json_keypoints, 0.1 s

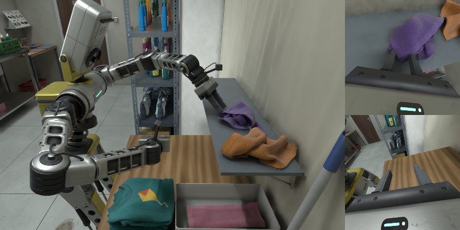R 373 -133 1053, 0 95 -32, 100 0 1, 60. L 629 -106 1180, 60 -28 -75, -42 -91 0, 37. Base. Camera 462 -931 1559, -3 89 -45, 100 3 -1
{"right": {"points": [373.1, -246.4, 1091.6, 333.4, -132.7, 1053.2, 413.0, -132.6, 1053.7]}, "left": {"points": [556.6, -72.7, 1269.2, 617.2, -132.1, 1179.8, 641.1, -80.6, 1179.8]}, "base": [0.0, 0.0, 0.000]}

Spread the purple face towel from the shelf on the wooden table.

{"right": {"points": [373.2, -247.2, 1090.3, 333.5, -133.1, 1053.0, 413.1, -133.1, 1053.3]}, "left": {"points": [556.2, -72.9, 1269.1, 617.0, -132.3, 1179.8, 640.8, -80.7, 1179.8]}}
